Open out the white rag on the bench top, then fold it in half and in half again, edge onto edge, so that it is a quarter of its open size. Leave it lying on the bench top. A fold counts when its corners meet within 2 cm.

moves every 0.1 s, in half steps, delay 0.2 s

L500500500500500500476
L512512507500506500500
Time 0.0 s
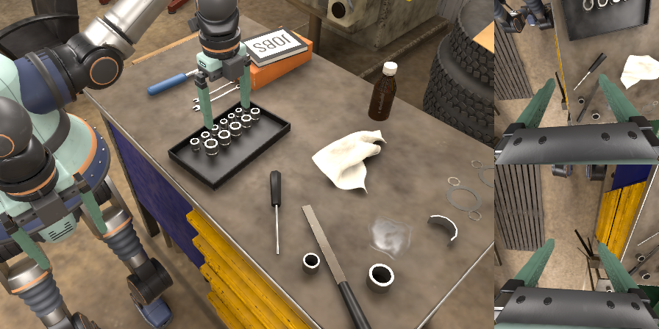C547 R434634329500600500576500565080e368584306 L489635402500600500575500566080e470582471

L528528519500516500500
L549548534500526500500
L567564545501534498500
L573572549501538498500
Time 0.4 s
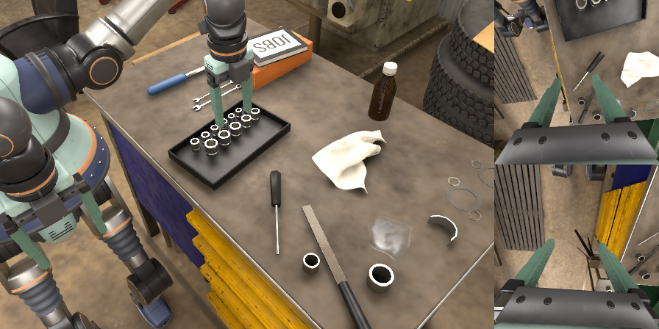C547 R434634329500600500576500565080e368584306 L493639405500600500581500559056e471585472

L576576553501540498500
L576578555501542498500
L577578554501542498500e503558514
L579578552501544498500e499514506
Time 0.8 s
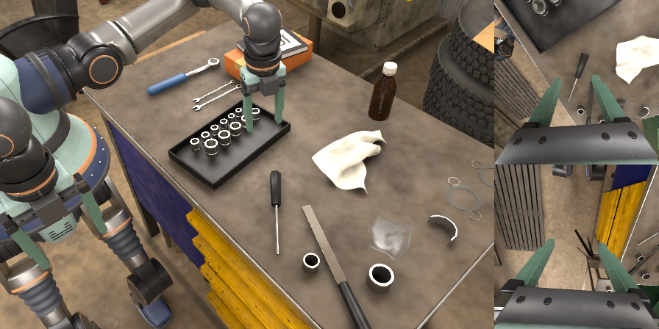C547 R434634329500600500576500565080e368584306 L509654415500600499594500534056e475602478

L577574551502542497500e498506503
L577574554500540496500e508548498
L577574554499540497500
L565564544501536498500
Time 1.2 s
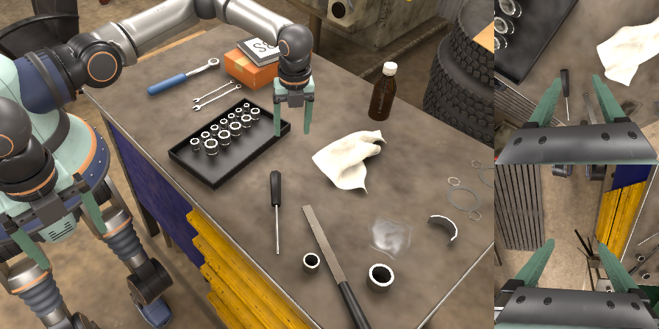C547 R434634329500600500576500565080e368584306 L525671427501600500600499502056e476611479

L548550533501526498500
L530528520501516498500
L514512511
hold
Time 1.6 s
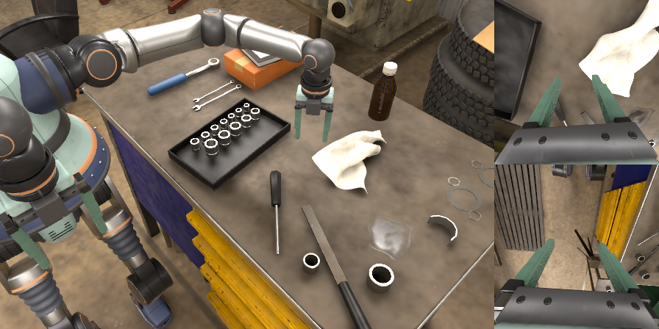C547 R434634329500600500576500565080e368584306 L538684435501600499598499479056e478627477

L500498500
hold
L505518499500502500500
L511546497500508500500
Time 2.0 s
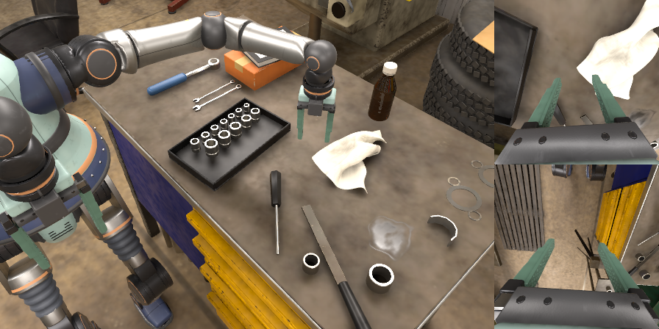C547 R434634329500600500576500565080e368584306 L539684435502600500597498477056e478629476

L515568498498512499500
L517574499498514499500
L512564500500510500500
L505544499
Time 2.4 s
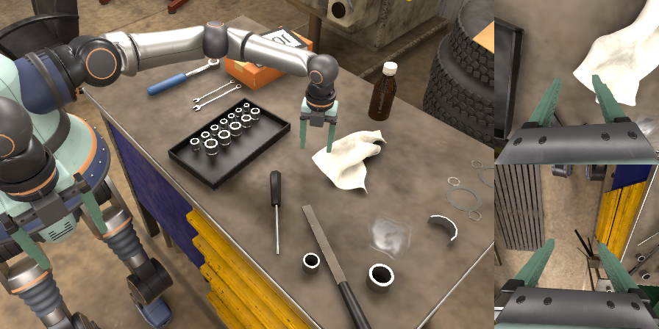C547 R434634329500600500576500565080e368584306 L541695435502600499596498471056e479634474

L502522501
hold
hold
hold
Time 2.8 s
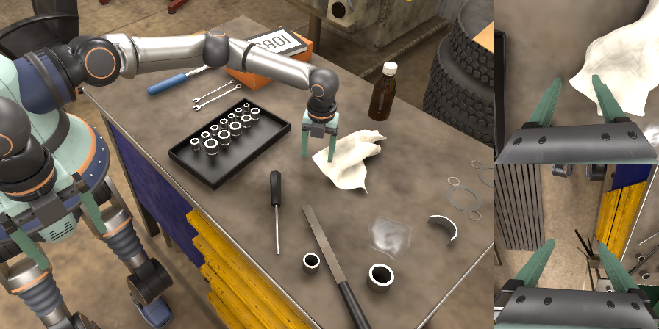C547 R434634329500600500576500565080e368584306 L542702435503600499595497468056e479639472

L500510500500502500489
L504510498
L509510496502500501484
L512510496
L509512496500500500490
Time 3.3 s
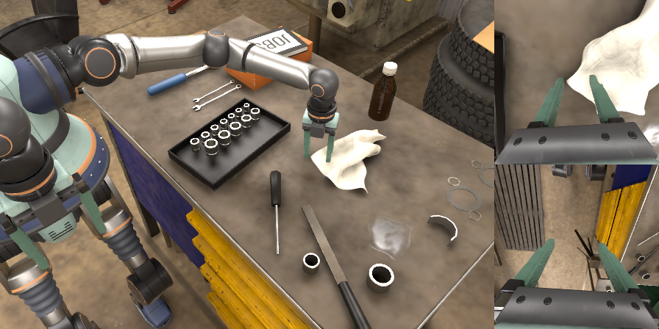C547 R434634329500600500576500565080e368584306 L543702435503600499594497467045e479639471

L509512496500500500490
L508512498500500500490
L509512496500500500490
L508512498500500500491
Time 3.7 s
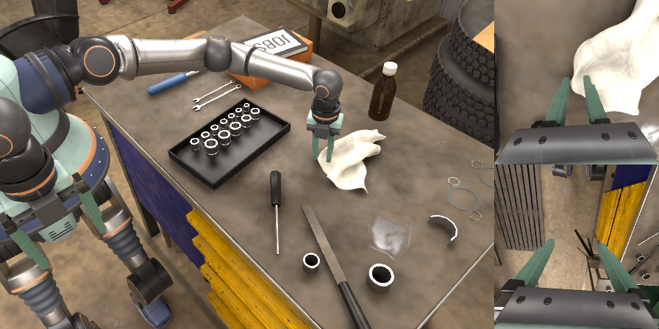C547 R434634329500600500576500565080e368584306 L546702433504600498594495467024e480641468

L509512496501500503493
L509514496
L505512499502500501495
L502508501
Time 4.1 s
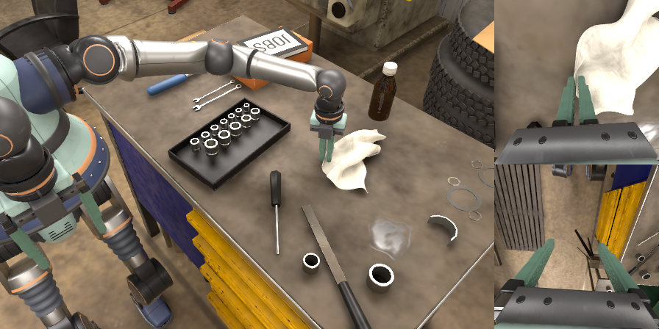C547 R434634329500600500576500565080e368584306 L548701433505600498594494467006e481642466

L499494502501500503500
L500476500
L501458498501498503500
L503450499
